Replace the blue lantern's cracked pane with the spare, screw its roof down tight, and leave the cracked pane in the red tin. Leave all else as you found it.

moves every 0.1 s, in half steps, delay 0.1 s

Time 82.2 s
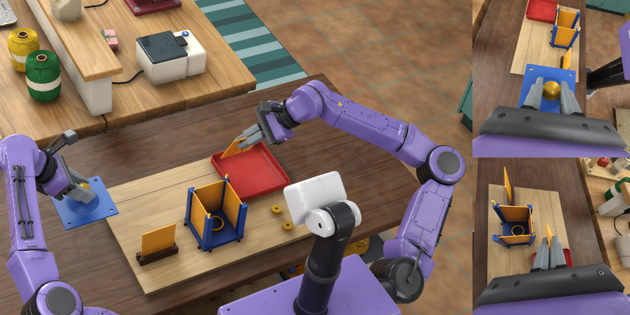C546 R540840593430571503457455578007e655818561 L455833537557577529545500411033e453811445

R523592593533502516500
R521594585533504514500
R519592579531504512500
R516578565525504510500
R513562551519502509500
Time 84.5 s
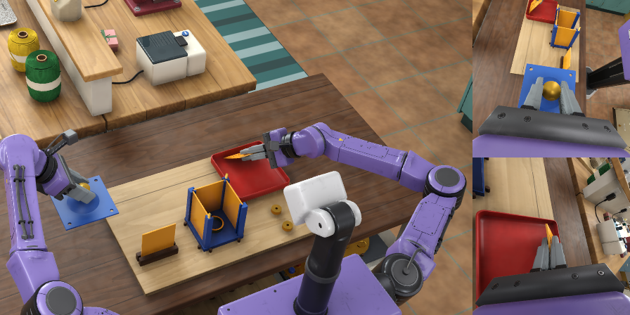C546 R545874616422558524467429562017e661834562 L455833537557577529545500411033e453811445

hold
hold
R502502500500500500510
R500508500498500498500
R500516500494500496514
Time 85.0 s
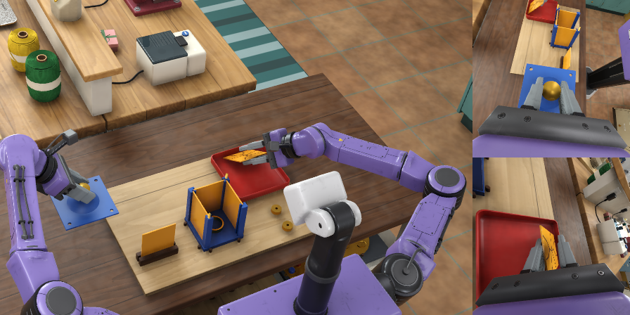C546 R545875616422558523466430563028e661834562 L455833537557577529545500411033e453811445

R505520490488500493500
R511522481486500493508
R516520473483500491500
R516516469483498491500
R516514471481498489500
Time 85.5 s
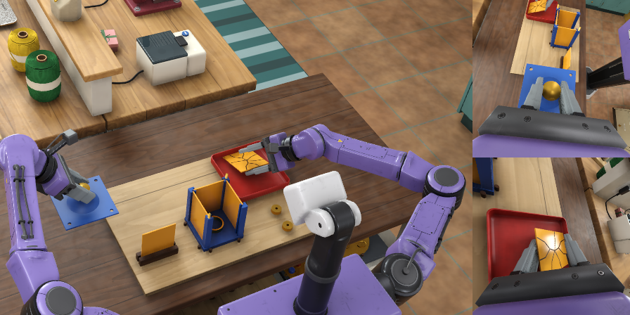C546 R547879612425564517463438569050e661834562 L455833537557577529545500411033e453811445

R516514473483500491500
R514510475488500493500
R513504477
R509500483
hold
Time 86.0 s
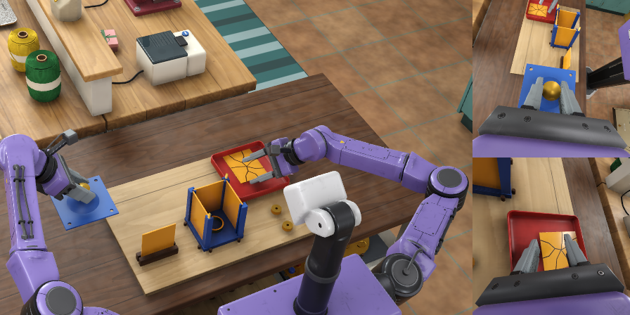C546 R550881607428568512460445574050e663834561 L455833537557577529545500411033e453811445

hold
hold
R504492494
R507480488
R509454483494500498500
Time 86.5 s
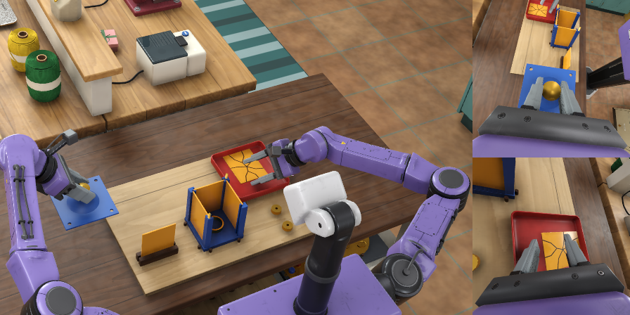C546 R551880606428569512460446574050e664834560 L455833537557577529545500411033e453811445

R505428478490500495500
R496402472484498493500
R482386465481498491500
R471378456479498491500
R461382448477498489476
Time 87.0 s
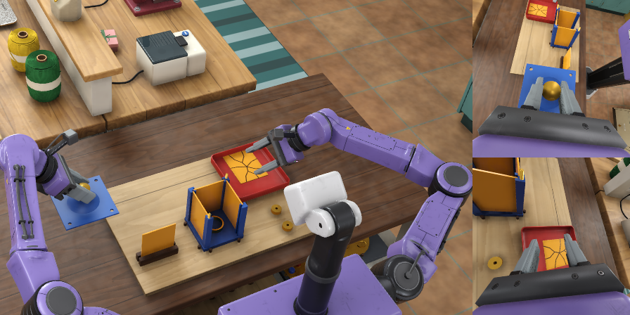C546 R549861600432573503457456579050e662827560 L455833537557577529545500411033e453811445

R446402431477498489500
R433430416475498488500
R420460403477498489500
R414482397479498489500
R412496393479498487500
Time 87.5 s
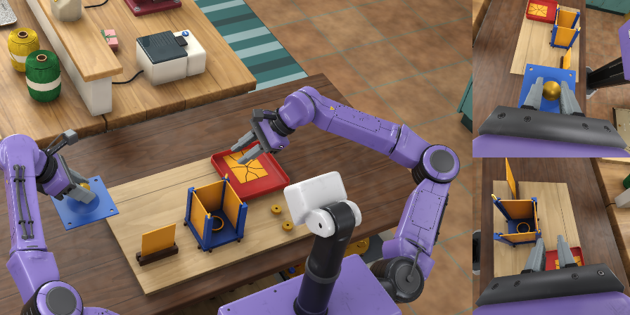C546 R535846583438578490453474584026e648816563 L455833537557577529545500411033e453811445

R412500391479498487500
R412500393479500487500
R412500393481500489500
R412504393481500489500
R414512393481498489500e402480490
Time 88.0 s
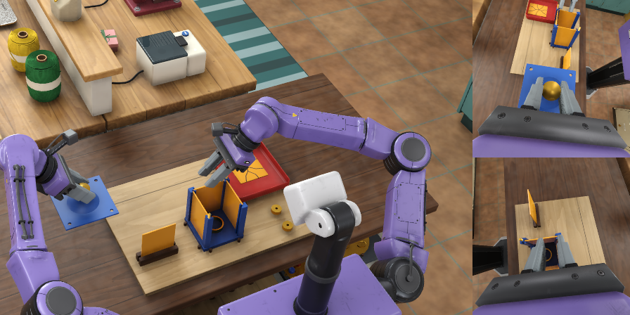C546 R518846562446581479451490587026e633811564 L455833537557577529545500411033e453811445

R420530401484498491500e408490491
R425546411490500493500
R440556428
R457552447
R476536471500500502500
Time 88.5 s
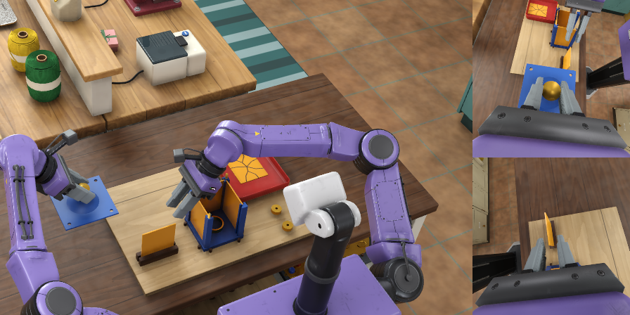C546 R501855542451582471450501587026e612810563 L455833537557577529545500411033e453811445

R487520485
hold
hold
hold
hold
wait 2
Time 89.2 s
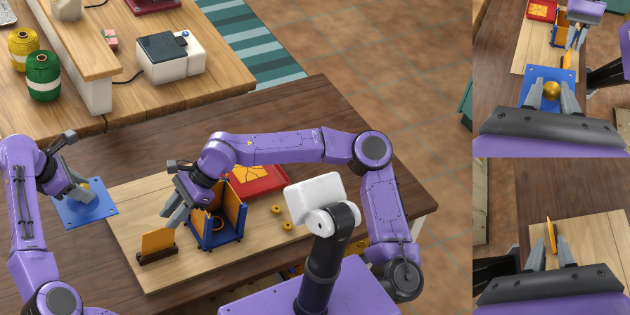C546 R499858540450582471450500587026e611811563 L455833537557577529545500411033e453811445

hold
R492514494502500500496
R483530489
R475546482502500502500
R469550482504502502500
R469550482
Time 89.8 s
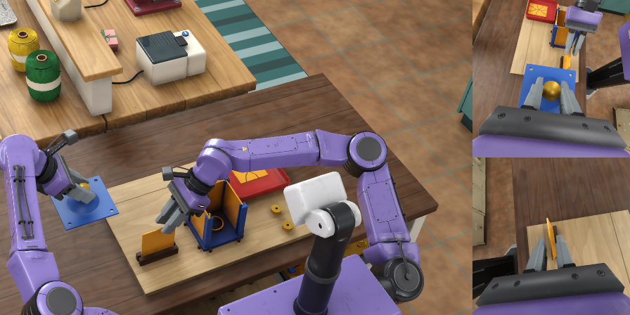C546 R496864538450582473450499587022e607813563 L455833537557577529545500411033e453811445

R473544484
R483532489
R490516495502500502500
R498506498
hold
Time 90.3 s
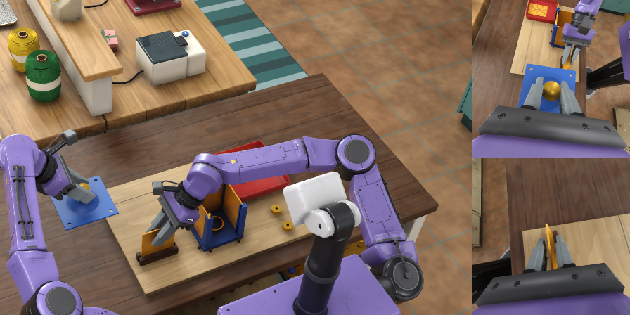C546 R492871536449582474451497587022e602815562 L455833537557577529545500411033e453811445

hold
R500498500500500500478
hold
hold
hold
hold
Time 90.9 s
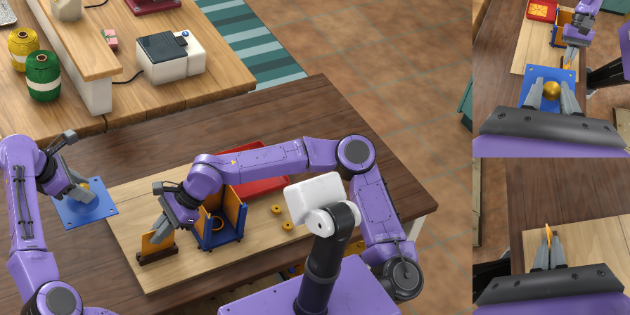C546 R492870536449582474451497587007e602815562 L455833537557577529545500411033e453811445

hold
R502484500
R502466500
R504442500
R508422500
R512398503498500500500
R516378505e517454479
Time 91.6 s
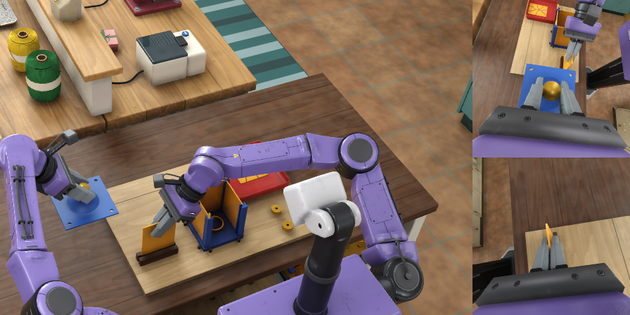C546 R492861536449582474451497587007e604810561 L455833537557577529545500411033e453811445

R522368507498502500500
R531372510
R561398520
R590430533498500498500
R614464543
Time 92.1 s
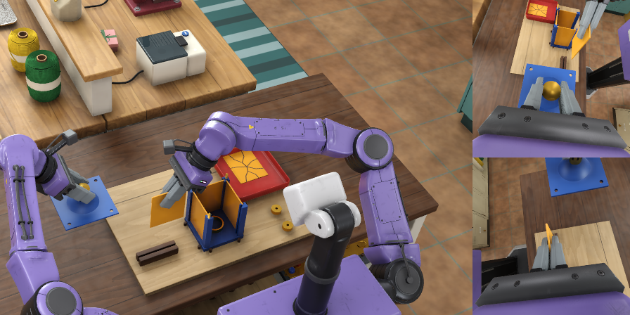C546 R500836539449582474452498588007e613802558 L455833537557577529545500411033e453811445

R625484549496500498500
R627498548
R622506545
R594522534
R563536522
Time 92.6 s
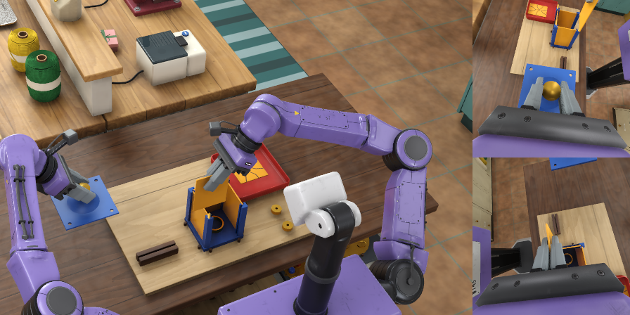C546 R525833549449581473452499588007e637806561 L455833537557577529545500411033e453811445

R531536512
R514526505
hold
hold
hold
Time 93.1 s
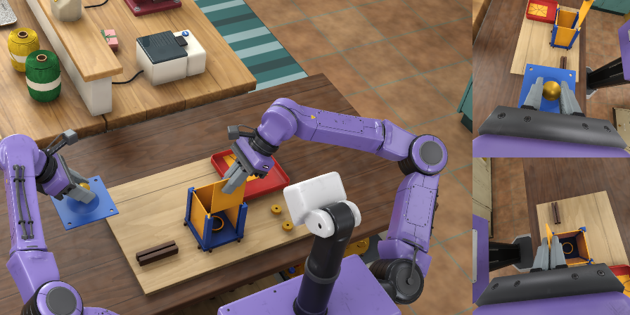C546 R531838551450582473452500588007e641809561 L455833537557577529545500411033e453811445

R500500500
hold
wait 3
R502500500
R502504500
R502508500
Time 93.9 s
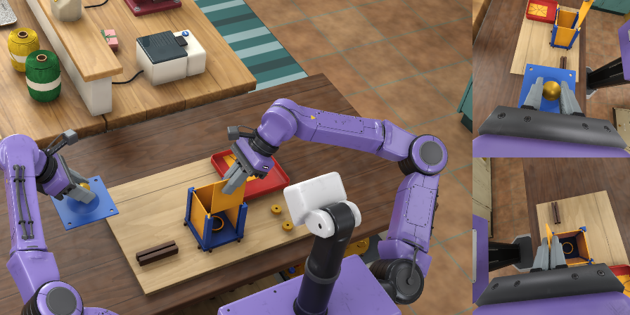C546 R531839551449582473452500588007e641809561 L455833537557577529545500411033e453811445

R502510500
R502510500
R500512500e502498500
R500510498e502496498
R500506498
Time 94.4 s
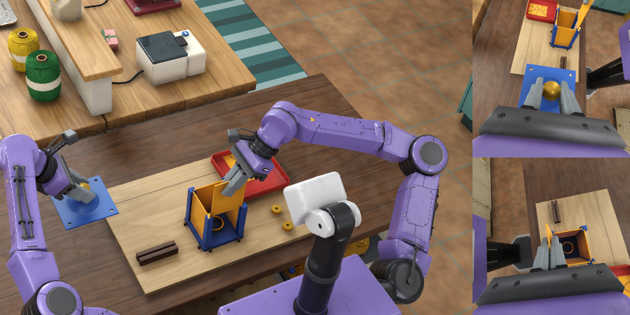C546 R531841551449582473452500588007e641809562 L455832537557577529545500411033e453811445

hold
hold
hold
R502520500
R502544500
R500572500498500500500
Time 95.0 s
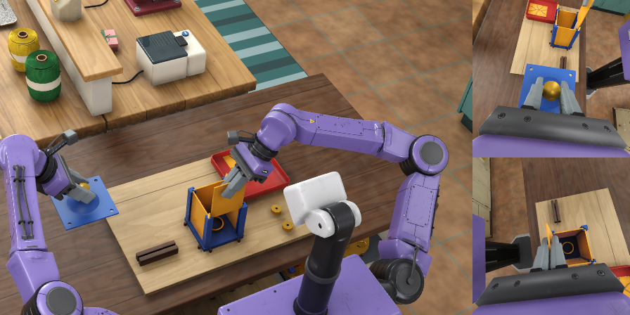C546 R531844551450582473452500588007e642810562 L455833537557577529545500411033e453811445

R500586500
R502592500
R502588500
R502574500
R500558500
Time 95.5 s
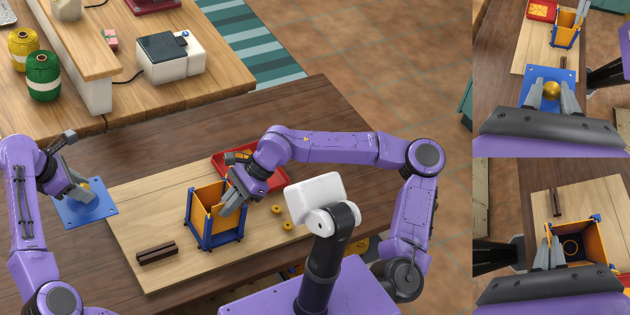C546 R531862551450582472452500588007e643817565 L455833537557577529545500411033e453811445

R502536500
R502520500
hold
R500502498500500500515
hold
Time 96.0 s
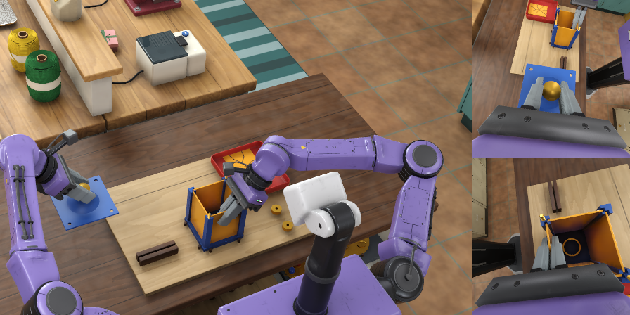C546 R531867551450582472452500588008e643818565 L455833537557577529545500411033e453811445

hold
R500500500
hold
hold
R502496500 L504500500
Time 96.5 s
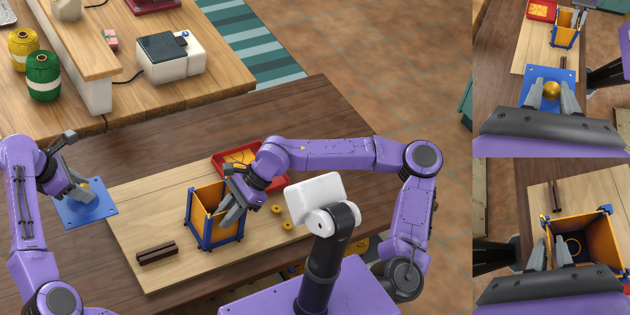C546 R531867551450582472452500588022e642818565 L455833537557577529545500411033e453811445

R512482505 L520500505
R525460514502500500500 L541502514
R545432525506496496500 L575504526
R564416532513490491520 L600504536
R588422539523480483500 L616504541
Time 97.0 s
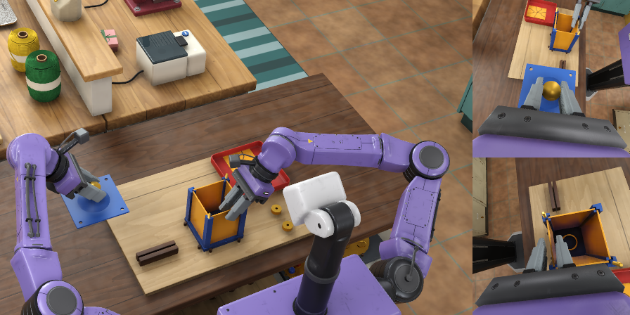C546 R537858554452583474450499587039e647816563 L465834541557577529545500411033e453809445

R608444540529474476500 L622506541e511484517
R624474543532468472500 L622508541e513484525
R630504542532466470500 L624508543e514482531
R622542539532462466500 L624506543e520476537
R606574532532462464500 L624506543e526472542
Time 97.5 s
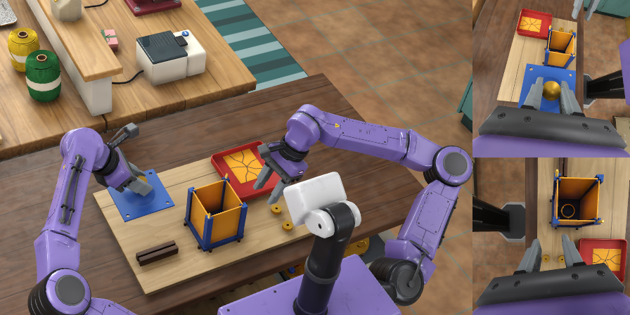C546 R561853563472595485432491572042e658813557 L490835550557577529545500411033e457805451

R583600527528462464500 L624506543e529472546
R561610520524464465500 L622508543e533472552
R543602515518470471500 L622508543e537474554
R531582510513478477500 L622508543e543474557
R520552505509486486500 L618514541e543480559
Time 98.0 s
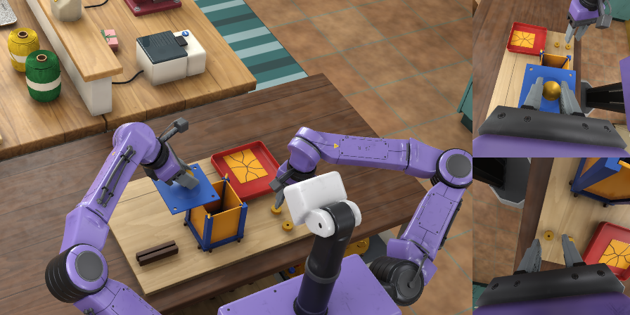C546 R574874567497600497415499553042e659814557 L516837559557577529545500411033e464799462

R510528503 L606524536
R504510500 L577536527
L543544515
R500500498 L518536507
L504520502500498500500
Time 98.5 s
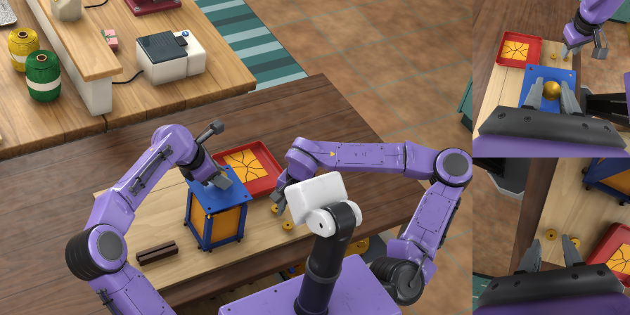C546 R575877568500600499414500550042e659814557 L531845564557577529545500411033e469798470

L500508500
hold
hold
hold
hold
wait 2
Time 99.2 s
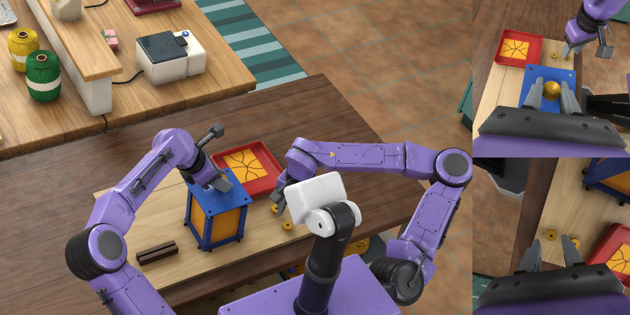C546 R575877568499600499414500550042e659815557 L531846564557577529546500411033e469798470

R500500500
L500502498
L500506498500500502500
L500510500
L500512500
L500514500
L500514498
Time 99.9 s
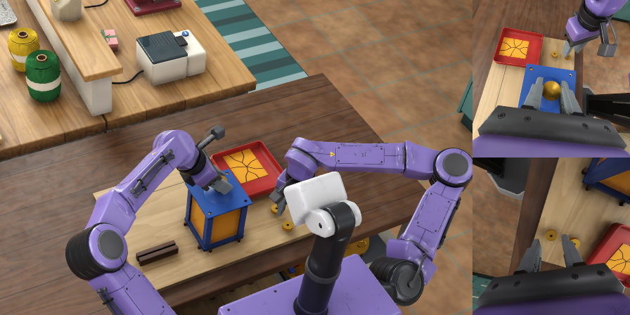C546 R575878568499600499414500550042e659815557 L531848564556577529546500411033e469798470

L500514498
L500512498
L500508500
hold
hold
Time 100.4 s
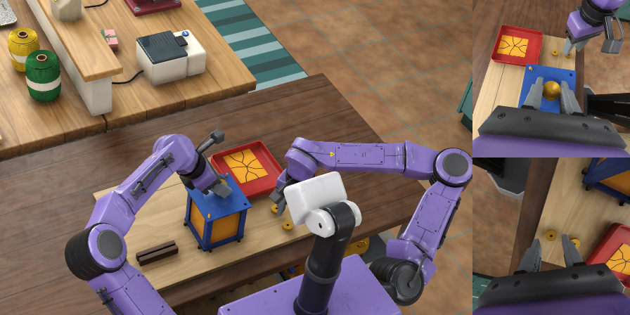C546 R575878568499600499414500550042e659815557 L531850564556577529546500411033e469798471

R500520498 L500500500500500500523
R500542498
R500556498 L500502500
R500556500
R500540500
